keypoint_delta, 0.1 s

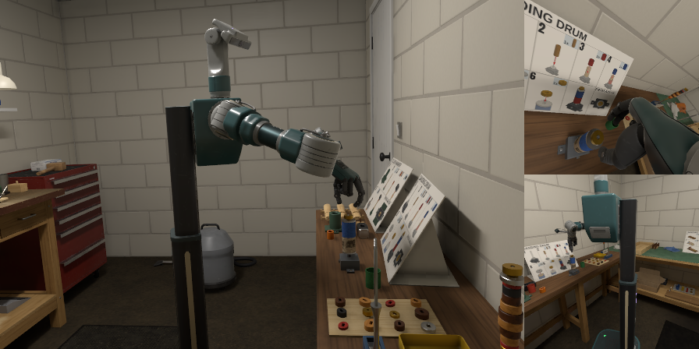R 262 293 1317, 1 100 1, 73 1 -68, 49, tips 15 15 124, 23 79 125, 6 79 125, -10 40 66, -21 39 60. Base. Camera 515, -1 14 99, 100 5 0

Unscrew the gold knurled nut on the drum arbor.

R501504499506498514489500488t500500500i500500500m500500500r500500500l500501500 B500500500
